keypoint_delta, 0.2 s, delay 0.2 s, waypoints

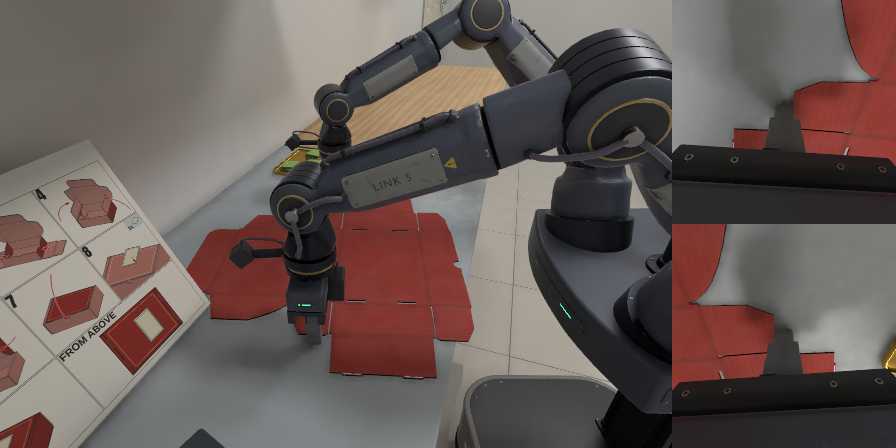R -10 456 817, 0 100 1, 8 -1 100, 0. L -41 456 436, 0 100 -1, 8 1 100, 0. Base. Camera 468, -1 53 85, 100 2 0

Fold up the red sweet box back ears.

R499494495500500499500500499 L500494506501501501501501501 B500499500
